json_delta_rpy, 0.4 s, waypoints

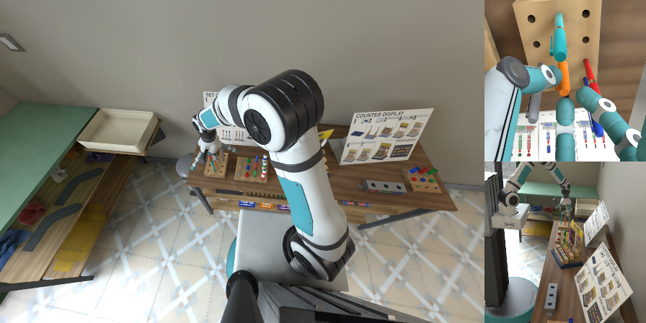R 448 389 148, 7 4 -100, 85 52 8, 21, tips 0 -19 146, 113 -37 129, 11 15 147, -11 15 146, -113 -36 129. Base. Camera 9 196 843, 51 5 -86, 10 -99 0

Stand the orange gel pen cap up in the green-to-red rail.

{"arm": {"position": {"x": -0.9, "y": -0.2, "z": -5.2}, "rotation": {"roll": 0.1, "pitch": 0.0, "yaw": 0.0}, "grip": 0.12, "thumb": {"thumb_x": 0.0, "thumb_y": 0.2, "thumb_z": 0.8}, "index": {"index_x": 0.0, "index_y": 0.1, "index_z": 0.2}, "middle": {"middle_x": -1.0, "middle_y": -2.0, "middle_z": -1.0}, "ring": {"ring_x": 0.6, "ring_y": -0.4, "ring_z": 0.1}, "little": {"little_x": -0.3, "little_y": -0.1, "little_z": 0.4}}}
